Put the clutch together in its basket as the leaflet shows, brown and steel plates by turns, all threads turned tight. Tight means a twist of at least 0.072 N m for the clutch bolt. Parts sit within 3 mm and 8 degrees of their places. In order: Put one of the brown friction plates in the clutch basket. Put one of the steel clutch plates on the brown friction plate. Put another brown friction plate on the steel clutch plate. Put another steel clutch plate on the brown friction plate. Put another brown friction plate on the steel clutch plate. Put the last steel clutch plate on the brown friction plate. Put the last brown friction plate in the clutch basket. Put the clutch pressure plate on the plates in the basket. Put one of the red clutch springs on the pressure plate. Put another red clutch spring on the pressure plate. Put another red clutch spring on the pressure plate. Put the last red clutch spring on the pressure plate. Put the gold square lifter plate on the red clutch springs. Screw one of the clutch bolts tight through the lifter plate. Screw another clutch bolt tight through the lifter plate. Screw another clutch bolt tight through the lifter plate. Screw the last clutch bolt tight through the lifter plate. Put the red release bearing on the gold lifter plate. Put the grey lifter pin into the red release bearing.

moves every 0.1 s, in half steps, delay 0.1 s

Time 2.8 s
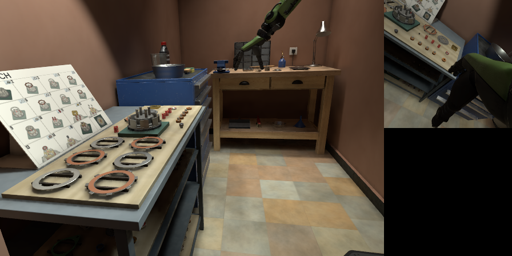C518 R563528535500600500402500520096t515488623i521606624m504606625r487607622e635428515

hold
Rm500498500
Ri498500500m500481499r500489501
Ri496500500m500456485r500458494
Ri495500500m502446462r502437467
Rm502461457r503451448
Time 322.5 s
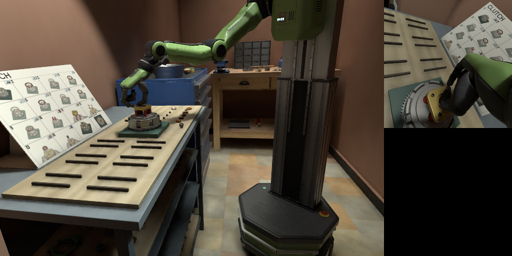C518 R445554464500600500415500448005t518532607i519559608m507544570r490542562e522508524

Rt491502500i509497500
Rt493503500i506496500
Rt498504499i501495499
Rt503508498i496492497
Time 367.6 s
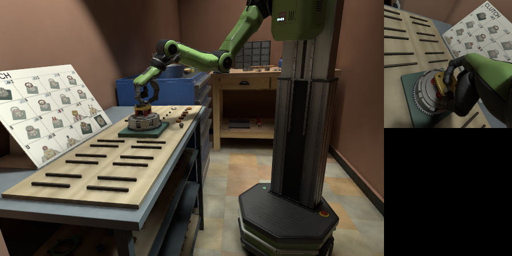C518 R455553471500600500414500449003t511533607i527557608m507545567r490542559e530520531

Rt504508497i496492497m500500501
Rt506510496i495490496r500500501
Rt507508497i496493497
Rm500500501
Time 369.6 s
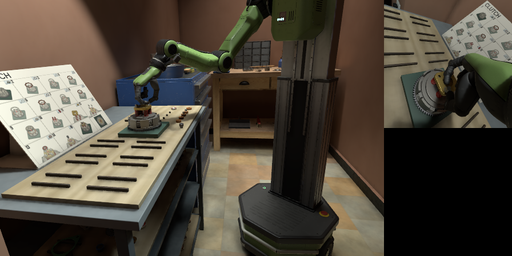C518 R455553471500600500414500449003t510533606i527557608m507545569r490541562e530520531

Rt506510497i495490496
Rt507508498
Ri496493496
Rt507507497
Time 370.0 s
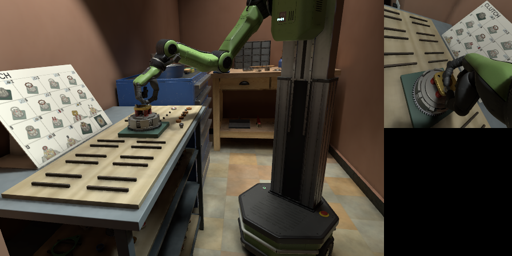C518 R455553471500600500414500449000t512535607i526552608m507545570r490541562e530520531

hold
Rt507508495i495494495
hold
Rt507509495i496494496
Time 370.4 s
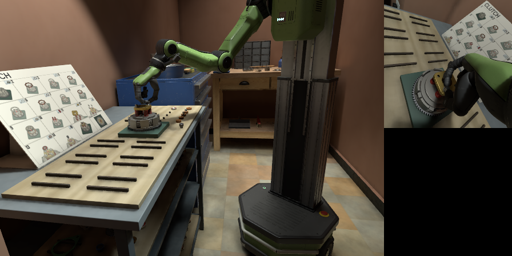C518 R455553471500600500414500449000t515534607i523553608m507545570r490541562e530520531

Ri499493496
hold
Rt502500499i498501500
Rt502499499i498503500
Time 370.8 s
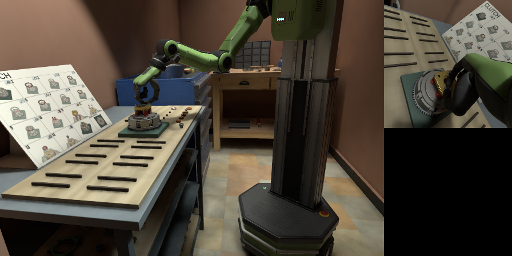C518 R455553471500600500414500449001t518534607i520554608m507545570r490541562e530520531

Rt502498499i498505500
Rt500499499i500504499
Rt496500500i504502500
Rt492501500i508499500
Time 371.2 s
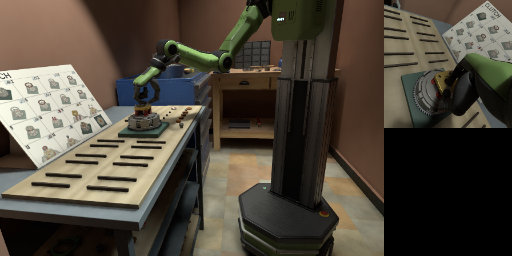C518 R455553471500600500414500449005t519532606i519559608m507545570r490541562e530520531

Rt490502500i508497500
Rt494503500i504496500
Rt499505499i499494498
Rt505508498i496491497
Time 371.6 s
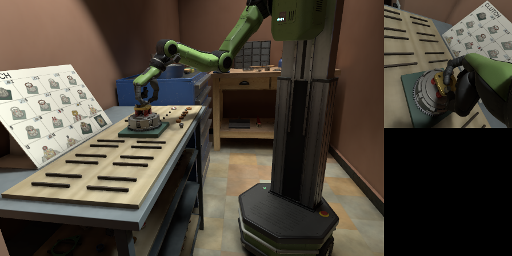C518 R455553471500600500414500449001t510534606i527556608m507545570r490541562e530520531

Rt507510497i495491496
Rt507507498
Rt507507497
Rt507508496
